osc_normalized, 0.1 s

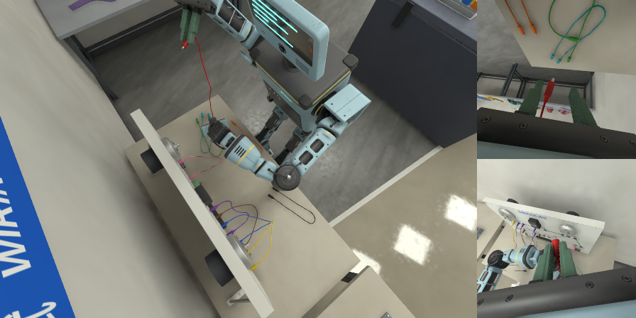R 458 -101 712, 64 36 -67, 50 -87 1, 12. L 440 -109 232, -18 -64 -75, 96 -26 0, 44. Base. Camera 657 403 1133, -22 -30 -93, -80 60 -1

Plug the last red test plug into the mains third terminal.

[0.000, 0.000, 0.000, 0.000, 0.000, 0.000, 1.00, -0.013, -0.045, -0.005, 0.000, 0.000, 0.000, 0.21, 0.000, 0.000, 0.000]
